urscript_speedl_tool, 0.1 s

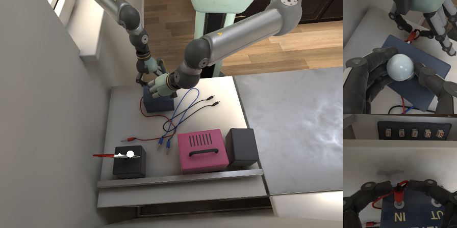R -133 678 527, 8 96 -26, 98 -4 18, 21, tips 0 -20 129, 23 102 129, 0 18 131, -23 95 135. L -94 585 435, -50 77 39, 81 27 51, 31, tips 0 29 144, 23 -11 147, 0 -20 147, -23 -13 147. Base. Camera 1470, -5 88 47, 100 6 0

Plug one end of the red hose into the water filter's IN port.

speedl(in_tool([0.000, 0.000, 0.000, 0.00, 0.00, 0.00]), a=5) # right
rq_move(232) # right
set_thumb([0.000, 0.020, 0.000]) # right
set_index([0.000, 0.000, 0.000]) # right
set_middle([0.000, 0.000, 0.000]) # right
set_ring([0.000, 0.000, 0.000]) # right
speedl(in_tool([-0.016, 0.009, 0.023, 0.00, 0.00, 0.00]), a=5) # left
rq_move(223) # left
set_thumb([0.000, -0.040, -0.020]) # left
set_index([0.000, 0.020, -0.010]) # left
set_middle([0.000, 0.020, -0.010]) # left
set_ring([0.000, 0.020, -0.010]) # left
set_base([0.000, 0.000, 0.00])
